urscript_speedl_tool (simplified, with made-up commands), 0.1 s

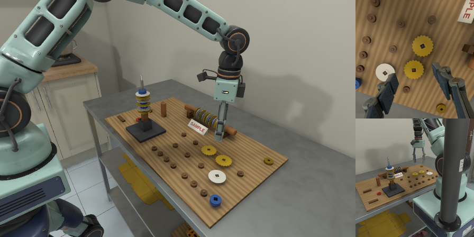R 144 368 560, -1 100 0, 29 0 96, 67. Base. Camera 510, 0 50 86, 100 -1 0

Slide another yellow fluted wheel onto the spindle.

speedl(in_tool([-0.049, -0.019, 0.183, -0.03, 0.02, -0.10]), a=5)
rq_move(131)
set_base([0.000, 0.000, 0.00])
